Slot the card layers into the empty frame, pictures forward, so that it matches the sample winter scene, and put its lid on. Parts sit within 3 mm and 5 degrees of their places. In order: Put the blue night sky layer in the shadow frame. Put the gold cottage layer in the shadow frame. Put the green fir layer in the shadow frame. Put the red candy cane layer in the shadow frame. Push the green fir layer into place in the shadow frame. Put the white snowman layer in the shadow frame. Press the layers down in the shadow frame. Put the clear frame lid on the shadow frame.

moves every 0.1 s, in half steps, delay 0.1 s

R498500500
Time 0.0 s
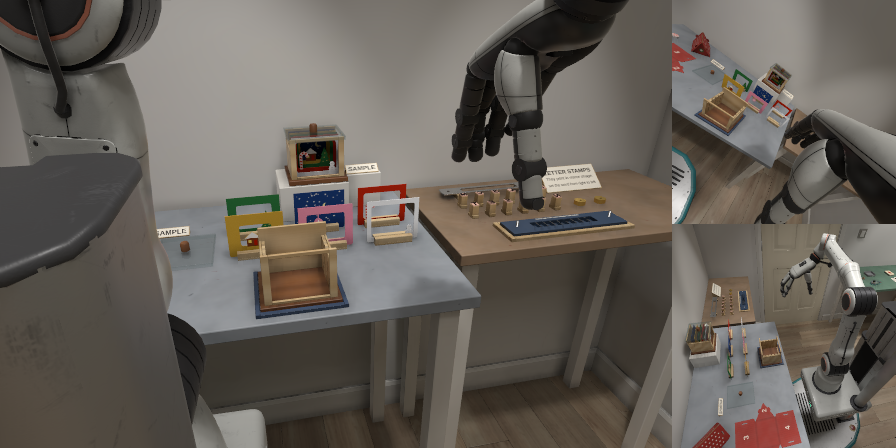C525 R544544380500600500484500599136t521485675i530648677m506649678r482650673l460647646e454496338

B495500500
B482500500
B466500501
B456500501
B456500500
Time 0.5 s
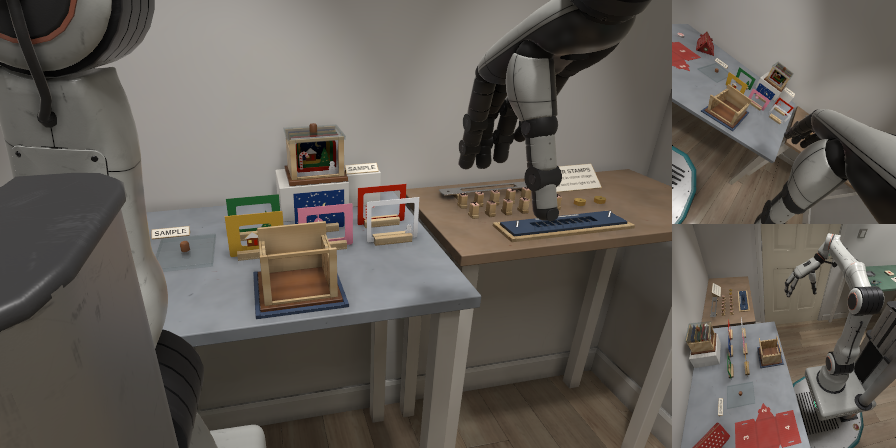C525 R546544368500600500484500599136t521485675i530648677m506649678r482650673l460647646e456496326

B465500500
B481500500
hold
hold
hold
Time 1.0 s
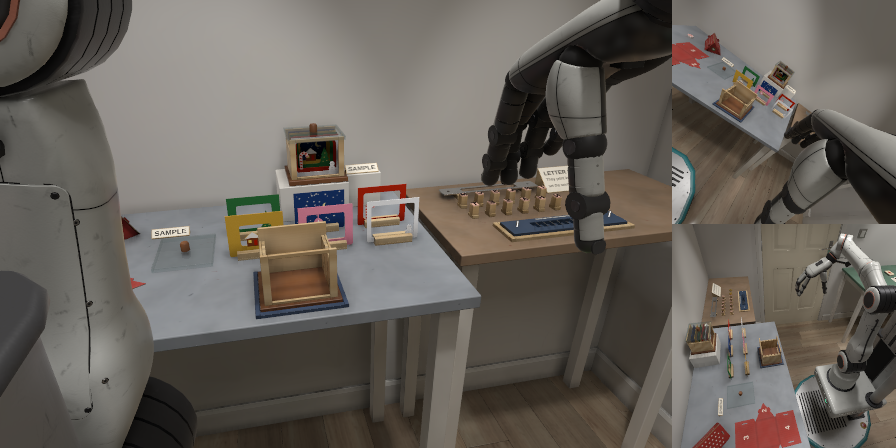C525 R548544359500600500484500599136t521484675i530649677m506649678r482650673l460647646e457496316

R500498498
hold
hold
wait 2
Ri501500500r500497501
Ri502500500m501500500r500465500l501486506
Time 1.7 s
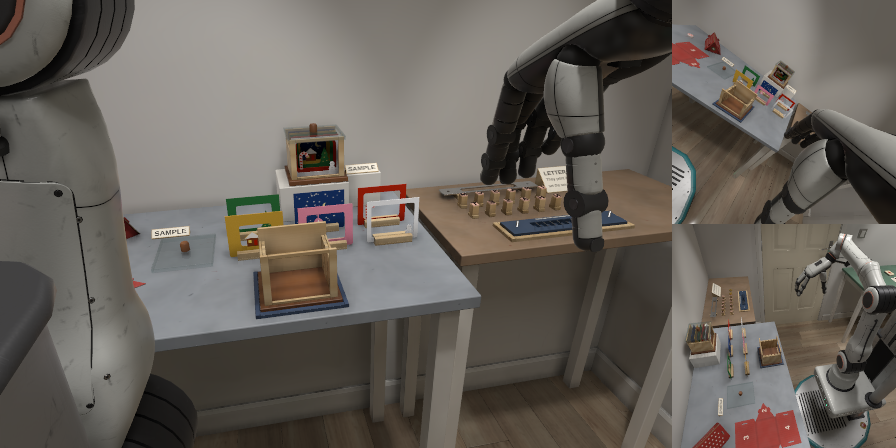C525 R548544358500600500484500599136t521484675i530648677m506649678r482650673l460647646e457496316

Ri503500500m502500500r501423476l505444506
Rm503500500r503419439l510414476
Rr503450431l508431440
Rr502485454l504468439
Rl501496469
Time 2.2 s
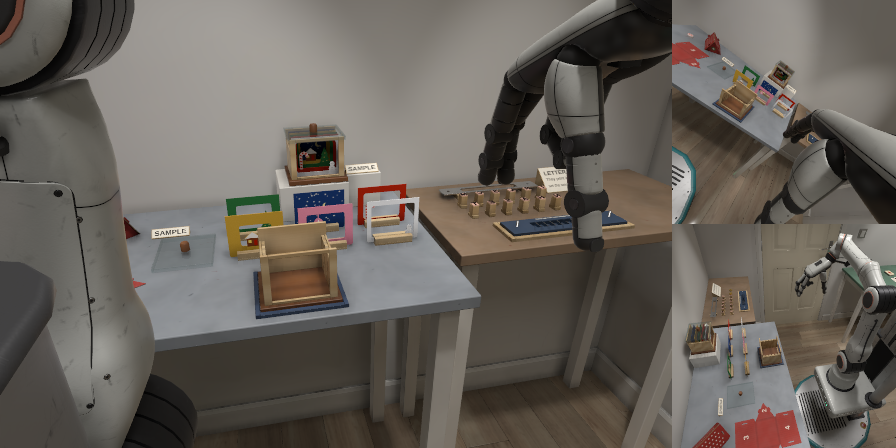C525 R548544358500600500484500599136t521484675i533648677m509649678r485557608l470554607e457496316

Ri501500500l501500492
R497500505t500503501i501494501m500497500r500501494l501502494
R491500516t500509501i500488501m500491500
R481502536t500511501i500486500m500488500
R468506563t500511500i500489500m500488500
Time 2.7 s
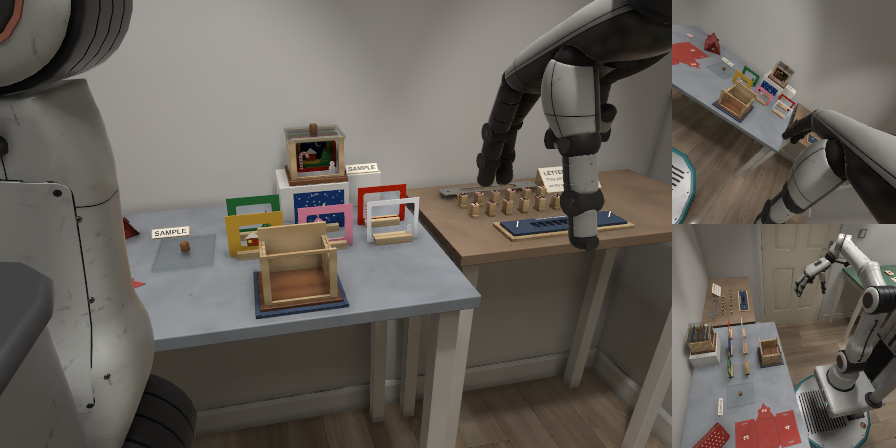C525 R546544361500600500484500599128t521491677i533638678m509643678r486557594l470556585e456496316

R456508586t500512500i500489500m500488500
R450508596502500500500t500512500i500487500m500488500
R450508598t500513500i500488500m500488500
R448508600t500512500i500488500m500488500
R448510598506498499500t500511500i500488500m500488500
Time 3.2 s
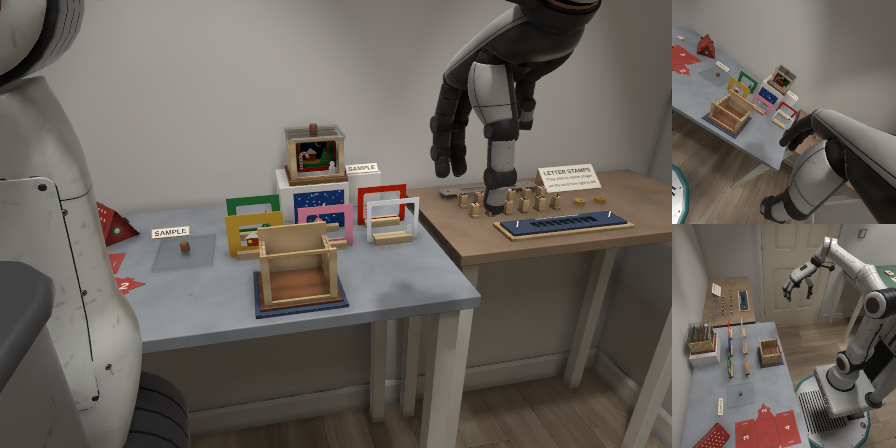C525 R535546385499600499484501599089t521510677i534619678m509623678r486557594l470556585e451496315

R448510600t500510500i500488500m500488500
R450508600t500510500i500488500m500488500
R450510598t500510500i500488500m500488500
R450510598506500499500t500510500i500488500m500488500
R448510600t500510500i500488500m500488500
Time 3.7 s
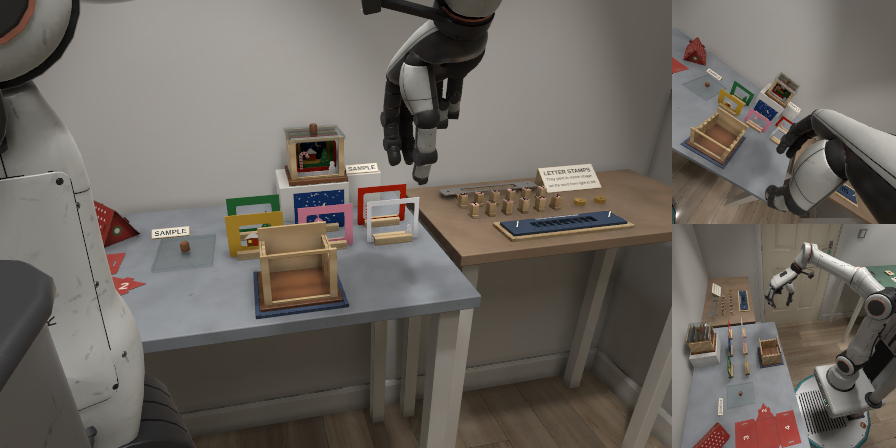C525 R521549411499600500483500599053t521526677i534599678m509603678r486557594l470556585e452496316

R450508598t500510500i500495500m500488500
R450510598506500501500t500510500i500494500m500494500
R450514598t500511500m500495500
R450518600t500501499m500498499
R450520600506500499500t500504499i500496499m500494499r500501497l500500498
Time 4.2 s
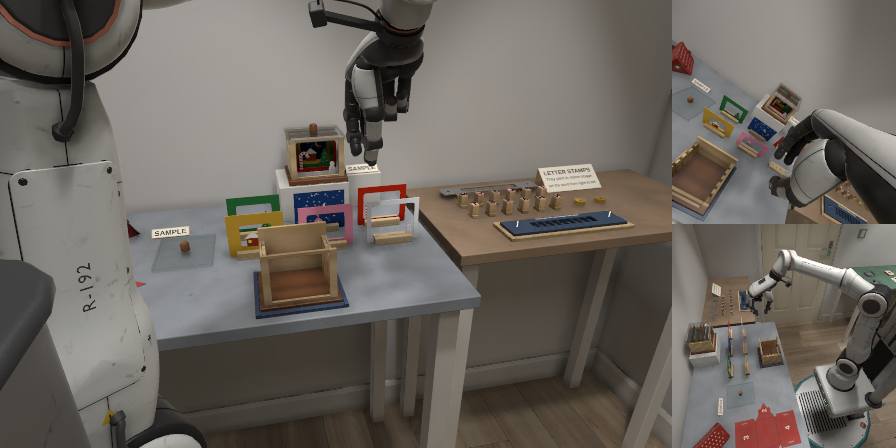C525 R507553438499600501483498599025t522542677i534587678m509590678r486557594l470556585e457497324

R452526597t500503500i500500499m500498500r501500500l500499500
R454532595t500503500i500499500
R455538591506498501500t500507498i499498499m500499499r500500498l501500498
R456546586t500499500i500501500m501500500r499500501l501500500
R461558579t500503500i500500499m500498500r499500500l500501499
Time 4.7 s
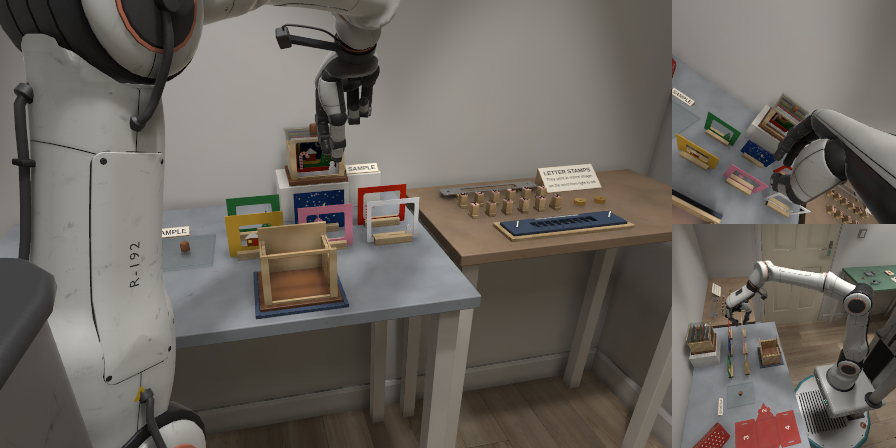C525 R494562464499600503482497598016t522547675i533584677m509586677r486557592l470555583e462500339

R468564563t500506499i500498500m500497499r500501497l500501497
R476564543t501510497i499496499m500495498r500500496l501501496
R487558525t500498501i500503501m500502501r500500502l501499502
R494546511t499493502i501504501r500500503
R499534504r500500503l500500503
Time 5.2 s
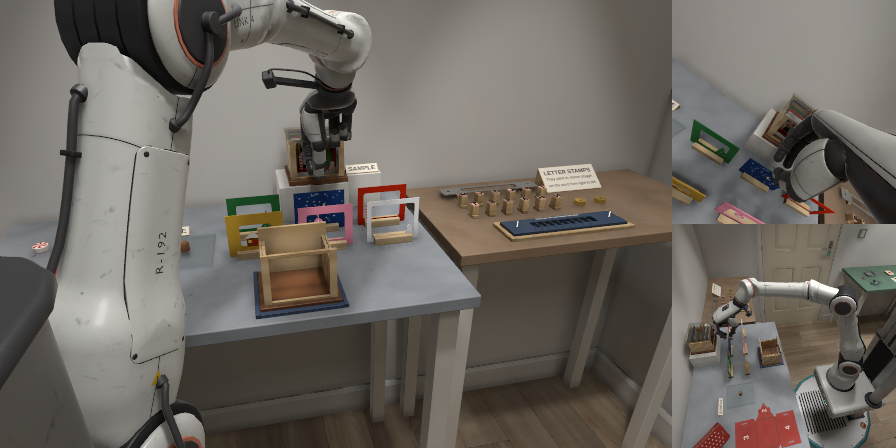C525 R487578477499600504482496598013t522551675i533585677m509584677r486557592l470555583e463503348

R502514500m500502500r500500501
R502504498
hold
hold
hold
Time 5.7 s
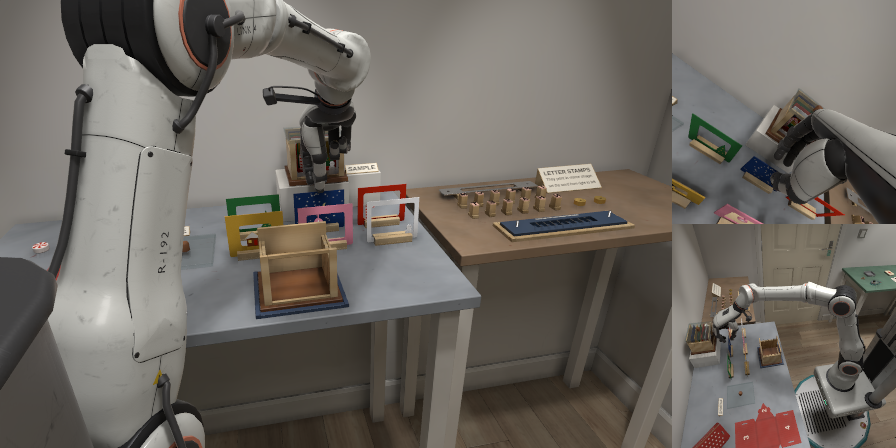C525 R487581478499600505482495598020t521546676i534587678m509587678r486557594l470556584e463503348

hold
hold
R499496496
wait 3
R500510502t500502500i500498500m500497500
R501522506t500504500i500496500m500495500
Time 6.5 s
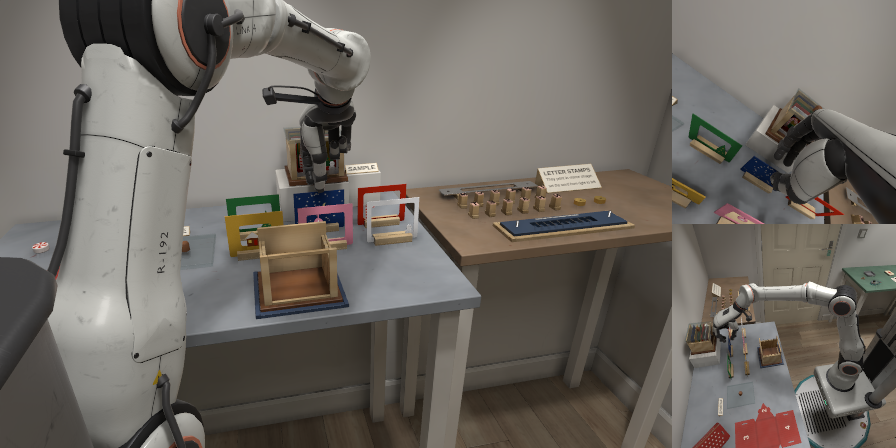C525 R487582478499600505482495598019t521546676i534587678m509587678r486557594l470556584e463503348

R501526506i500496500
R498520502t500504500i500496500m500495500
R498512500t500503500i500496500m500495500
R500504500t500503500i500496500m500495500
Rt500503500i500495500m500495500
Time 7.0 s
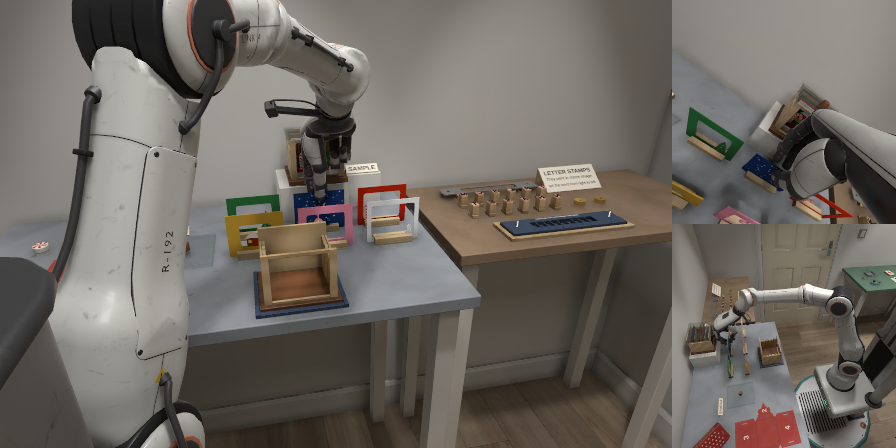C525 R487587479499600505482495598006t521552676i534580678m509579678r486557594l470556584e464504350

R500498498t500503500i500495500m500495500
Rt500503500i500495500
Rt500504500
R500492498t500502499i499499499m500499499
R500484498t501507498i499498499m500496498r500501497l500500498
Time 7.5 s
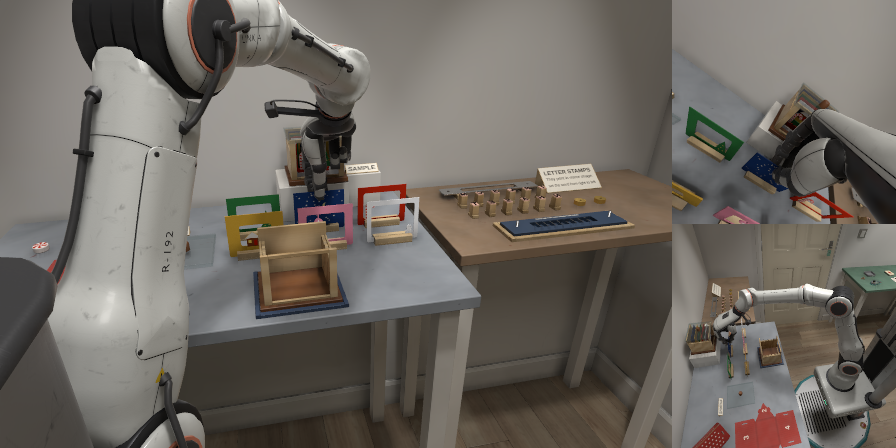C525 R487587479499600505482495598000t521554677i534575678m509575678r486557594l470556584e464504350

R499464496t501511496i498496498m499494497r500500496l501500496
R498446492r500500496l501501496
R498426478t501511496i499494498m499494497r500500496l501501496
R494416458t501510497r500500496l501501497
R487422435r500501496l501501497
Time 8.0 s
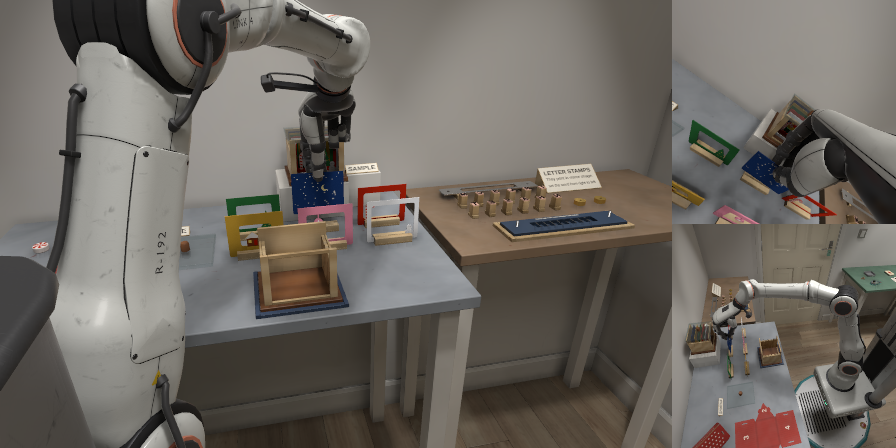C525 R487571475499600505482495598000t521556676i534574678m508574678r486557587l470557579e462501343

R484438418r500501496l500501497
R482456408
R481468402i499495498r499501496l500501497
R480478398
R480486398r500501497l500501497
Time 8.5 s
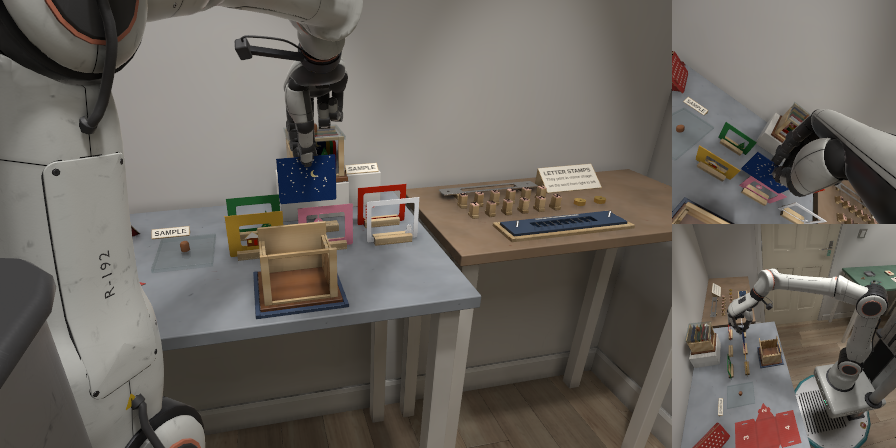C525 R482560450500600506482494598000t521556676i534574678m508574678r486559582l469559574e453496320

R480492400r500502498
R483496405
R486498427
R491500455
R496502478
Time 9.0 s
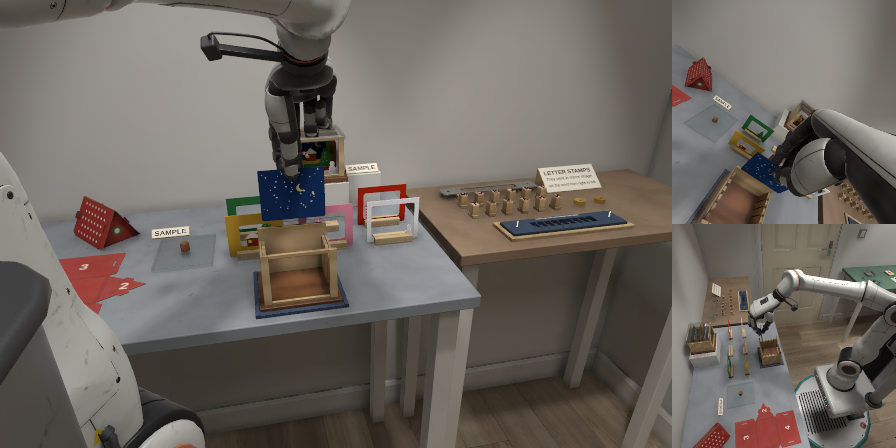C525 R478558429500600506482494598000t521556676i534574678m508574678r486560580l469559572e444497301

hold
hold
R500500500
hold
hold
hold
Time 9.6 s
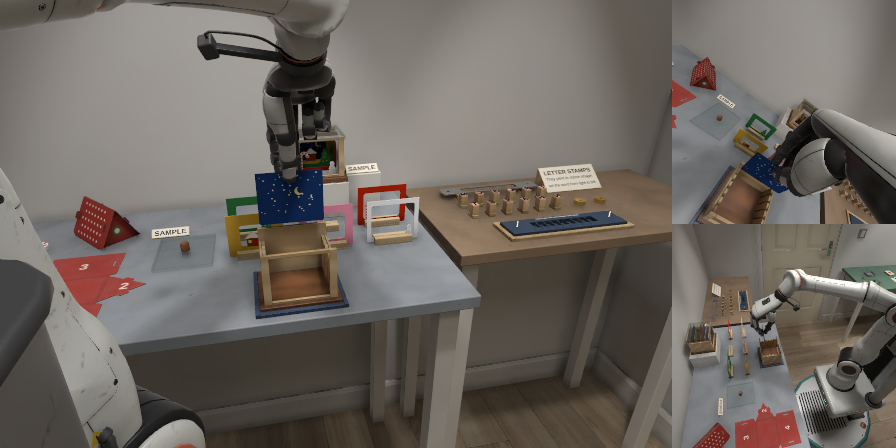C525 R478559428499600505482495598000t521556676i534574678m508574678r486560580l469559572e444497301

hold
R500502500
hold
R500500500
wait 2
R502506500502498502500
R502516500504496501500
R502524500504498501500
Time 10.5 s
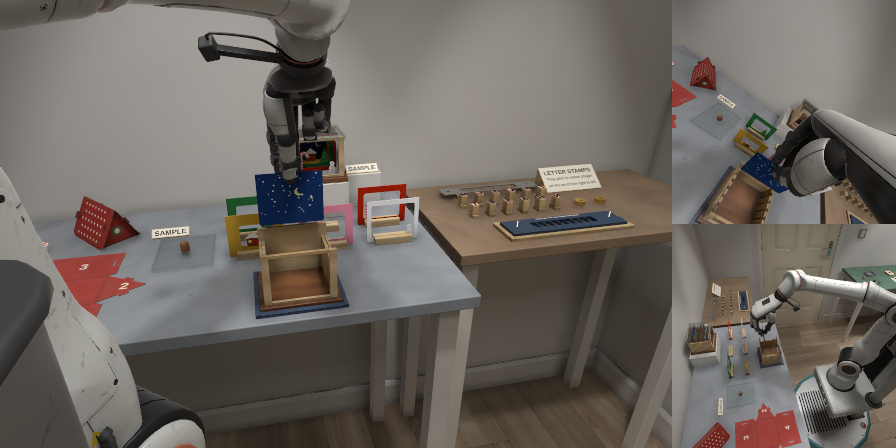C525 R478560428499600506481494598000t521556676i534574678m508574678r486560580l469559572e444497301

R500528500
R500528498502500500500
R502524498
R502522498
R500522500
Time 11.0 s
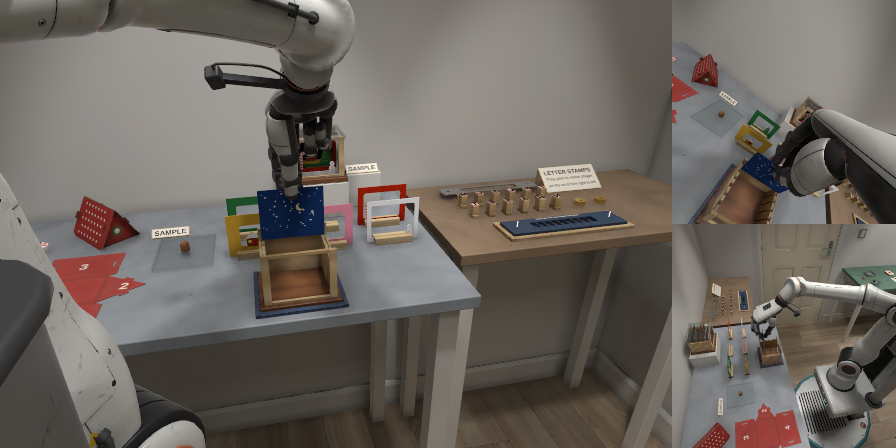C525 R478567428498600508480492598000t521556676i534574678m508574678r486560580l469559572e443497301

R500530500
R500534500
R500540500
R500540500
R500532498
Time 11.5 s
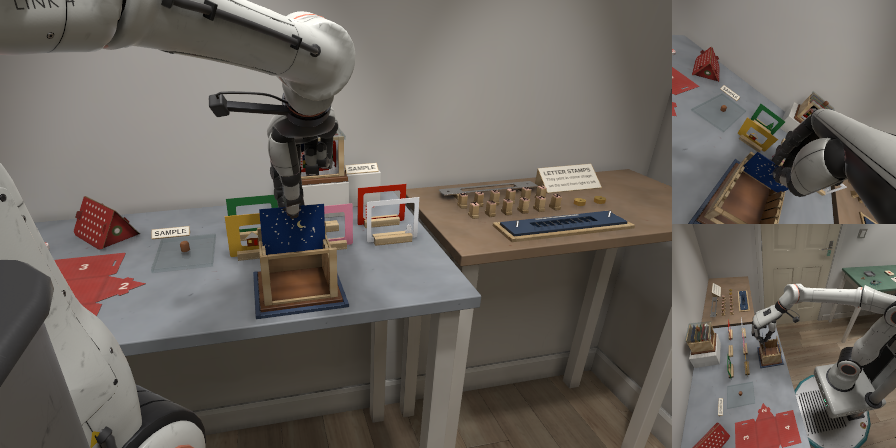C525 R478576429498600508480492598000t521556676i534574678m508574678r486560580l469559572e444497303

R500522498
R500514498
R500506500
hold
hold
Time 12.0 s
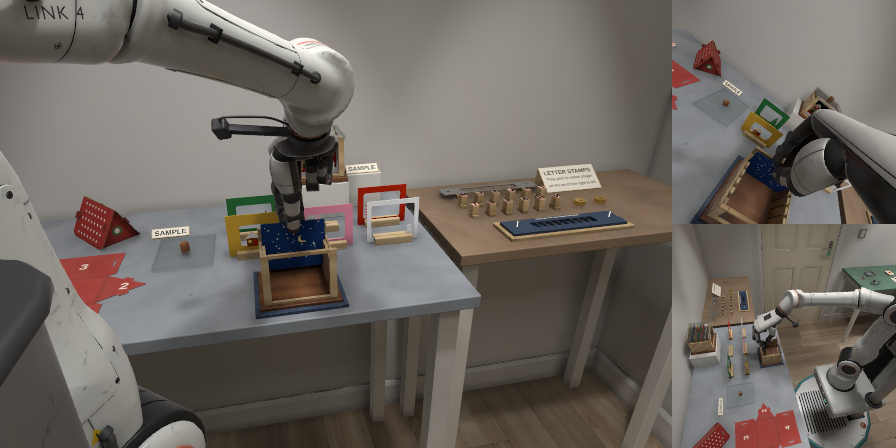C525 R478581428499600508480492598000t521556676i534574678m508574678r486560580l469559572e444497303

R500500500t500508497i499497499m500496498
R500502500t500503499i500499499m500499499
Rt500499500i500501500m500501500
Rt500499500i500501500m500501500
Rt500498500i500502500m500502500
R500496500t500498500i500503500m500502500
